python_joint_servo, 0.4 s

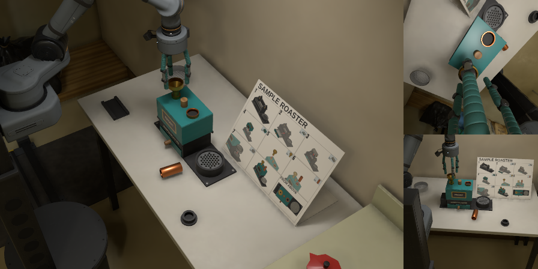R joints -26 57 31 89 -20 70 -38, 544 -142 261, 1 -1 -100, -21 -98 1, 72. Torso joints 775. Base. Camera -123 -1347 1368, 38 59 -71, 84 -54 0
arm.servo_j([-0.449, 0.998, 0.538, 1.548, -0.343, 1.225, -0.671])
arm.gripper.move(0.072)
torso.move(0.775)
base.move(0.000, 0.000, 0.000)

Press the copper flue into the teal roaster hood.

arm.servo_j([-0.361, 1.129, 0.435, 1.652, -0.308, 1.202, -0.779])
arm.gripper.move(0.066)
